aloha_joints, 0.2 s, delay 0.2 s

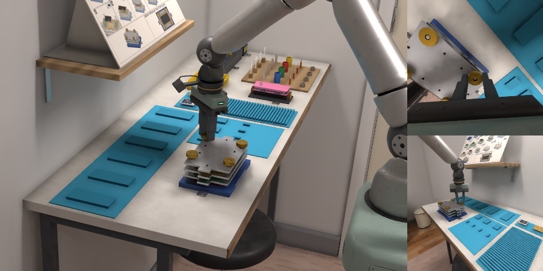R joints 25 34 14 101 -10 46 -56, 548 -135 83, 0 0 -100, 76 -65 0, 28. Torso joints 535. Camera 67 1387 839, 28 -86 -43, -94 -33 5
[0.444, 0.593, 0.242, 1.760, -0.181, 0.808, -0.986, 0.26, 0.535]

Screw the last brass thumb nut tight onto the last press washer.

[0.271, 0.582, 0.014, 1.760, -0.008, 0.797, -0.203, 0.18, 0.535]
